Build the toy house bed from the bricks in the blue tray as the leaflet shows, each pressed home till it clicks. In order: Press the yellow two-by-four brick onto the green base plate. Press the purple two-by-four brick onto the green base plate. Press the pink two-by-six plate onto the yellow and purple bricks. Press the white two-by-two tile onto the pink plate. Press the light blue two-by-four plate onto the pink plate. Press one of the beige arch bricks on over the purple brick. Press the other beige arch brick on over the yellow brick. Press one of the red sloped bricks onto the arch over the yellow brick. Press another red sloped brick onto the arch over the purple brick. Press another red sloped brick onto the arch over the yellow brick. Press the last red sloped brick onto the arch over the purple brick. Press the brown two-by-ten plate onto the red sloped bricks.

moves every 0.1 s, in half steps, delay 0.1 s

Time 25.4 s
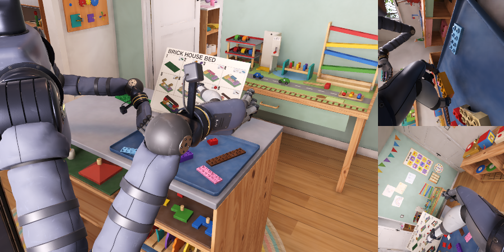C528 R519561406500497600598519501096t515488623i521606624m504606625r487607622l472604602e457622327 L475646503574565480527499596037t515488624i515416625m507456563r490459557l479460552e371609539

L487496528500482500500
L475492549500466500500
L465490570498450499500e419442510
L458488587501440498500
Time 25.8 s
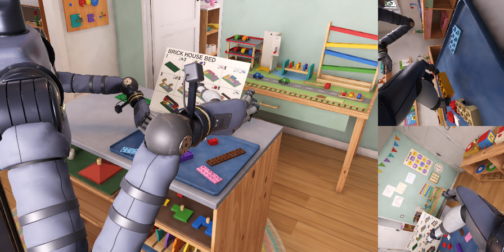C528 R519561406500497600598519501096t515488623i521606624m504606625r487607622l472604602e457622327 L472645510576565491512500599037t515488624i515416625m507455562r490458556l478459551e363605540

L455488598501432498500
L453490599500430500500
L456490599500432500500e443434494
L463490591501438498500e449480473
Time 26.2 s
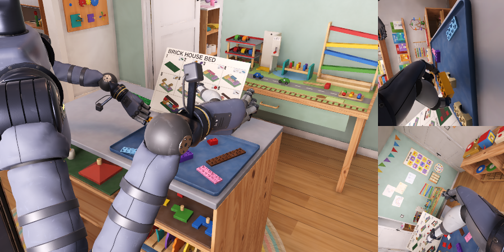C528 R519561406499497600598519501096t515488623i521606624m504606625r487607622l472604602e457622327 L462643532571565528464500593037t515488624i515416625m507455562r490458556l478459551e346588541

L466490584501444498500t501474495r500499499e451540443
L464492587502442501500e459586418
L459494599502434501500e478616401
L458496606502428501500
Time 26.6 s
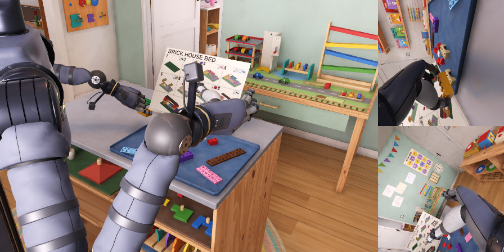C528 R519561406500497600598519501096t515488623i521606624m504606625r487607622l472604602e457622327 L454640552553564555428500569038t514488624i515416625m507455562r490457556l478459551e336593531

L458498609502426501500
L459500612500426500500
L459502612500426500500
L460504610502426501500
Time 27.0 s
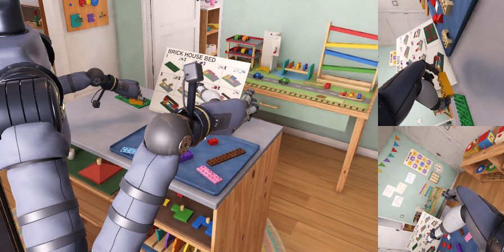C528 R519561406500497600598519501096t515488623i521606624m504606625r487607622l472604602e457622327 L443639577517564575403500522038t514488624i515416625m507455562r490457556l478459551e341616514

L460506613502426501500
L460510613499426502500
L463510613499428502500
L464514608500432500500
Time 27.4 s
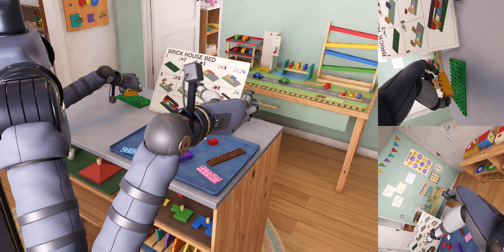C528 R519561406500497600598519501096t515488623i521606624m504606625r487607622l472604602e457622327 L430641605471565571407500462038t514488624i515416625m507455562r490457556l478459551e369630513

L469526594500438500500
L478536570500452503500
L491542539500474503500
L500538513500490500500
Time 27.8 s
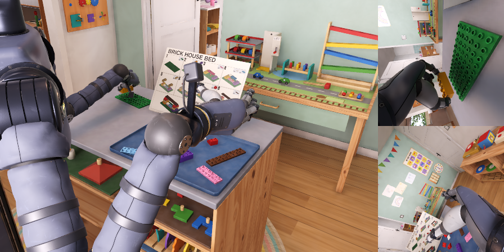C528 R519561406500497600598519501096t515488623i521606624m504606625r487607622l472604602e457622327 L423646622446564555428499430038t514488624i515416625m507455562r490457556l478459551e384629518

L503522500
hold
hold
hold
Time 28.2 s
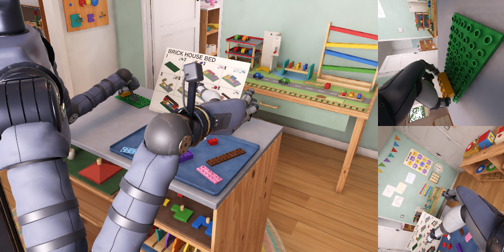C528 R519561406500497600598519501096t515488623i521606624m504606625r487607622l472604602e457622327 L422651623444565552431499427038t514488624i515416625m507455562r490457556l478459551e386630518

hold
L499484502
L499474504
L498494506503498500500
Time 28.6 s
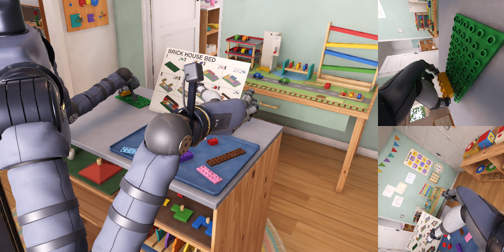C528 R519561406500497600598519501096t515488623i521606624m504606625r487607622l472604602e457622327 L422648624444564552431499427038t514488624i515416625m507455562r490457556l478459551e386629518

L497520503
L499520502
hold
hold
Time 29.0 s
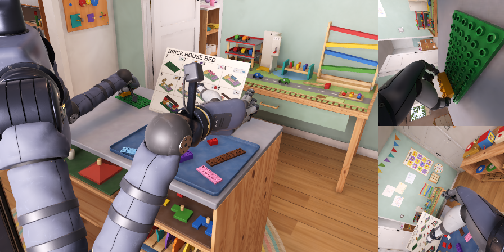C528 R519561406500497600598519501096t515488623i521606624m504606625r487607622l472604602e457622327 L422651624444564552432500427038t514488624i515416625m507455562r490457556l478459551e387629518

hold
L499500504498500499500
L498502509
hold
hold
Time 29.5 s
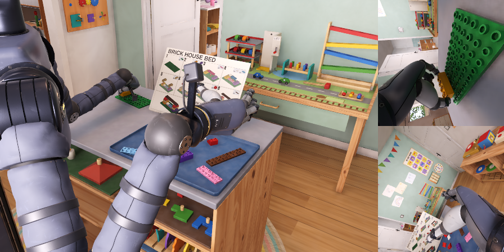C528 R519561406500497600598519501096t515488623i521606624m504606625r487607622l472604602e457622327 L422651625444565552432500427038t514488624i515416625m507455562r490457556l478459551e387629519

L500502500
L500506500
L500508500
L500506500
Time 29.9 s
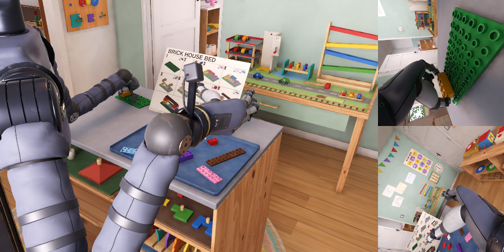C528 R519561406500497600598519501096t515488623i521606624m504606625r487607622l472604602e457622327 L422652626444565552432500427038t514488624i515416625m507455562r490457556l478459551e387629519

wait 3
Lt502480498i502521498
L500498500t501493500i501507500
L500496500t500501500i500499500
L500492500t500502500i500498500
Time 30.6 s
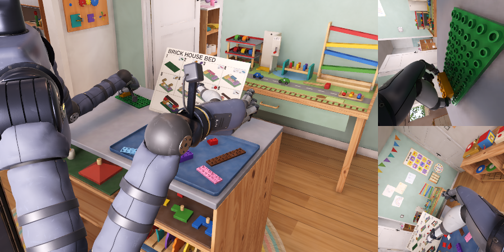C528 R519561406500497600598519501096t515488623i521606624m504606625r487607622l472604602e457622327 L422652625444565552432500427038t513489624i515415625m507455562r490457556l478459551e387629519

L498472499495500496500t500503500i500497500
L494456495489500488500t500504500i500496500
L483464489472500471500t501509500i500493500m500501505r500502504l500500503
L472484484456500456500t501507500i500496500m500501506r500501504l500501503
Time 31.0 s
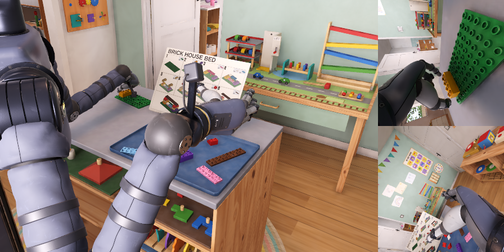C528 R519561406500497600598519501096t515488623i521606624m504606625r487607622l472604602e457622327 L421646624449572548432500427045t514493624i515411625m507455562r490457556l478459551e385627521

L469492481451500446500m500499507r500502507l501502506e493488518
L469496481451500446500m500500506e499488520
L474506484459500455500m500500505r500500504l500500503
L483518489470500470500m500501504r500500502l500500502
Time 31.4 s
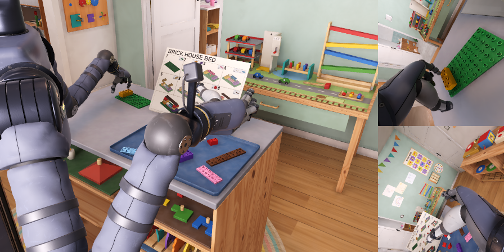C528 R519561406500497600598519501096t515488623i521606624m504606625r487607622l472604602e457622327 L416646619482597517432500427052t515499624i515408625m507456571r490460563l479461557e384625525

L492524494484498484500r500500502
L497524497r500500502
L498528499497500500500l501500501
L500534500r500500501
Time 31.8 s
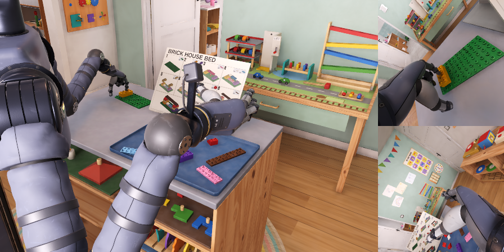C528 R519561406500497600598519501096t515488623i521606624m504606625r487607622l472604602e457622327 L415648618493599509432502427053t515499624i514406625m507456574r490460565l478461559e384625525

L500538500i502503501
L500544500
L500544500i503503501
L500542500
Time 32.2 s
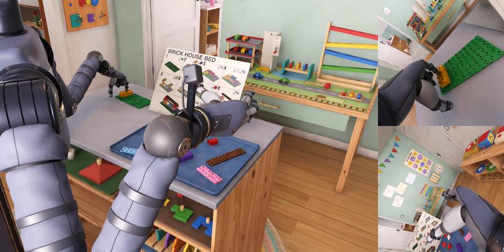C528 R519561405500497600598519501096t515488623i521606624m504606625r487607622l472604602e457622327 L415649618495599511432505427052t515499624i513407625m507456574r490460566l479461559e384626524

L500534500
L500524500i504503501
L500516500i504504501
L500510500
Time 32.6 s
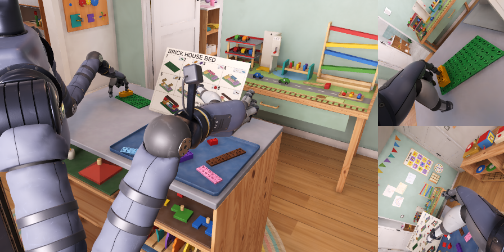C528 R519561406500497600598519501096t515488623i521606624m504606625r487607622l472604602e457623327 L415649618495599511432505427053t515499624i514406625m507456574r490460566l479461559e383626524

L501504498i504505501
L501498498
L501490498i503505501
L501480498
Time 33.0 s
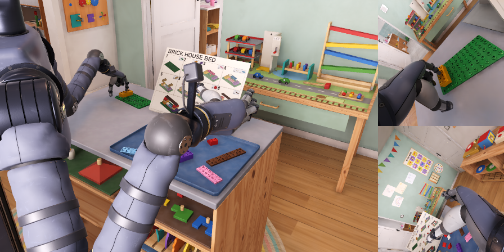C528 R519561406500497600598519501096t515488623i521606624m504606625r487607622l472604602e458622327 L415648618493599508432501427051t515499624i517409626m507456574r490460566l479461559e384625525

L500468500i499499500
L500464500i497497500
L500476500
hold
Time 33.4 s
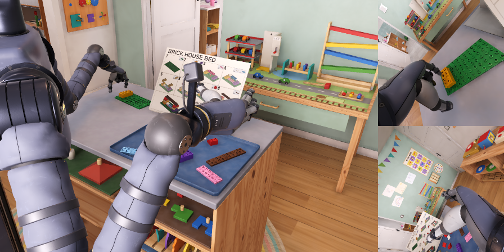C528 R519560406500497600598519501096t515488623i521606624m504606625r487607622l472604602e458622327 L415642618492599507432500427051t515499624i517410626m507456574r490460566l479461559e383623527

hold
L503522490
L507540480
L506542484
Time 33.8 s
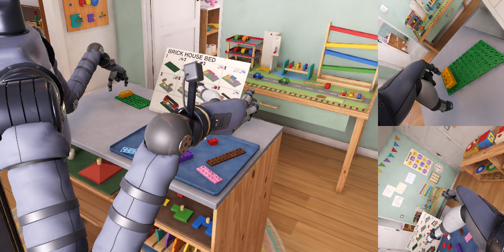C528 R519561406500497600598519501096t515488623i521606624m504606625r487607622l472604602e457622327 L415643617492599507432500427052t515499624i515408626m507456574r490460566l479461559e383624527

L501532496
L500530500
L500534500i500498499
L500532500
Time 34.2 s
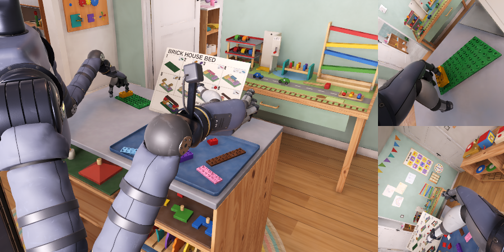C528 R519561406500497600598519501096t515488623i521606624m504606625r487607622l472604602e457622327 L416649615493599509432502427051t515499624i515409626m507456574r490460566l479461559e383626523

hold
L497520503
L497512503i501497501
L499504502
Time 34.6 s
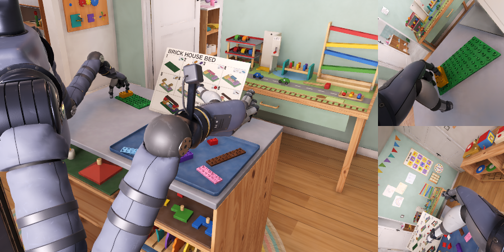C528 R519561405500497600598519501096t515488623i521606624m504606625r487607622l472604602e457622327 L416649615494599510432503427051t515499624i515409625m507456574r490460566l479461559e383627522

L499498502
L500494503
L500488503
L500482500e508494506
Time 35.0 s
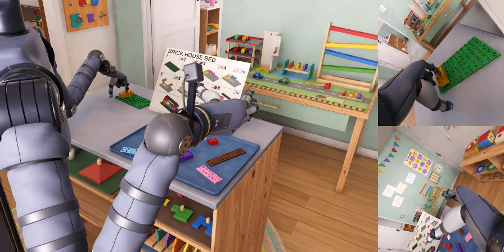C528 R519561406500497600598519501096t515488623i521606624m504606625r487607622l472604602e457622327 L416648615493599508432501427052t515499624i516407626m507456574r490460566l479461559e383626523

L500474500i499501500
L500468500
L500466500
L500476500
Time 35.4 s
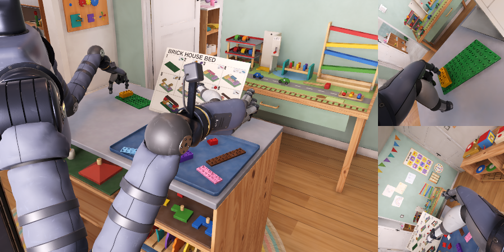C528 R519561406500497600598519501096t515488623i521606624m504606625r487607622l472604602e457622327 L416643615492599507432500427052t515499624i515407626m507456574r490460566l479461559e384625525

hold
hold
hold
L490514497
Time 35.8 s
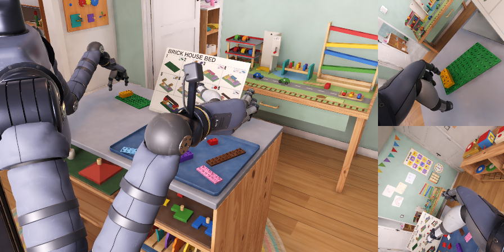C528 R519561406500497600598519501096t515488623i521606624m504606625r487607622l472604602e457622327 L416640615492599507432500427052t515499624i515407626m507456574r490460566l479461559e384624526

L480530493
L480538493
L485538496
L494536498
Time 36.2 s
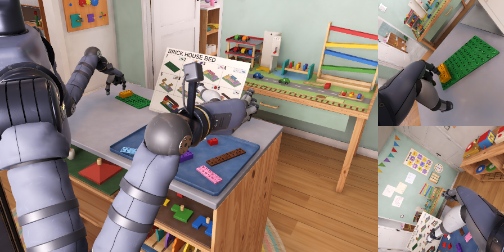C528 R519561406500497600598519501096t515488623i521606624m504606625r487607622l472604602e457622327 L412646614492599507432500427052t515499624i515407626m507456574r490460566l479461559e382626523

L498530499
L498528499
L500536500i501500500
L499544502
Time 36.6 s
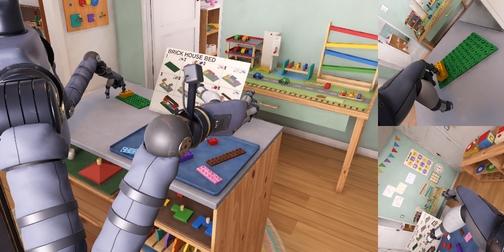C528 R519561405500497600598519501096t515488623i521606624m504606625r487607622l472604602e457622327 L412650613494599509432503427052t515499624i514407625m507456574r490460566l479461559e381627521

L499548502i502500500
L499548502
hold
L500534503
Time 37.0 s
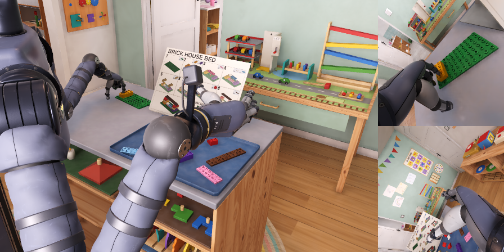C528 R519561405500497600598519501096t515488623i521606624m504606625r487607622l472604602e457622327 L412650614496599512432506427052t515499624i514407625m507456574r490460566l479461559e381628520

L500524503
L500514503
L500506503i502501501
L502498501i502501501
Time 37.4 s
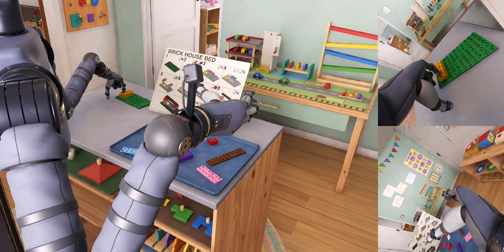C528 R519561406500497600598519501096t515488623i521606624m504606625r487607622l472604602e457622327 L412650614495599510432504427052t515499624i515408625m507456574r490460566l479461559e381628520

L500492500
L500484500
L500474500
L500464500i499500500
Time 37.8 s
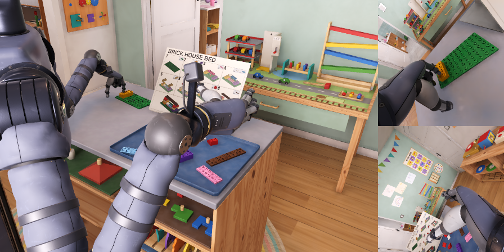C528 R519561406500497600598519501096t515488623i521606624m504606625r487607622l472604602e457622327 L412646614493599507432500427052t515499624i516408626m507456574r490460566l479461559e381626523

L501464498e508492512
L500478500
hold
L500498500
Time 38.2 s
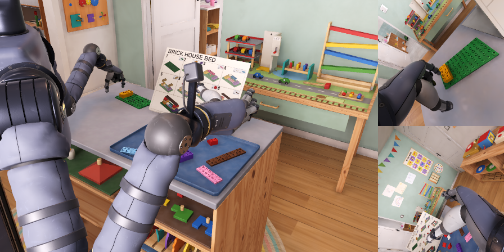C528 R519561406500497600598519501096t515488623i521606624m504606625r487607622l472604602e457622327 L412641614492599507432500427052t515499624i515408626m507456574r490460566l479461559e382625524

hold
L501496498t500496500i499502499
L504484495500502500500t500488500i499510499
L510470485502506501500i500510500
L530472455506518505500t501495500i501504500
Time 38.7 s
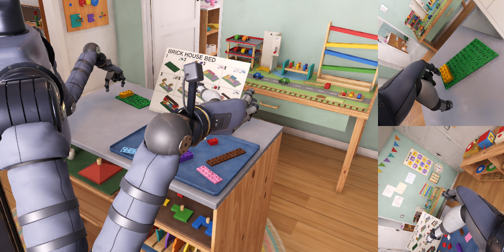C528 R519561406500497600598519501096t515488623i521606624m504606625r487607622l472604602e457622327 L412640613492599507431500427046t515495624i515412625m507456574r490460566l479461559e382625525

L549482423511530509500t501485499i501515499m500500498r500500498l500500498
L562492404512538510500t500498500i500504500m499500500r500501500l500501500
L569496393512542510500t500486498i501515498m500500498r500500498l500500499
L568498390514544509500t500505500i500494500m500500501r500500501l500500501
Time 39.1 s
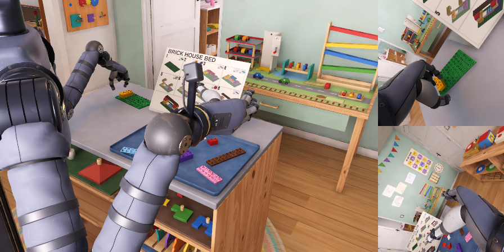C528 R519561406500497600598519501096t515488623i521606624m504606625r487607622l472604602e457622327 L422635599489598517418501442025t515481624i515426625m506456573r490460565l479461558e380629518

L570498392515544507500e493524450
L570500392516544506500t500508501i499491501e496522449
L568502390516544506500e490518453
L568504390516542503500e488516456
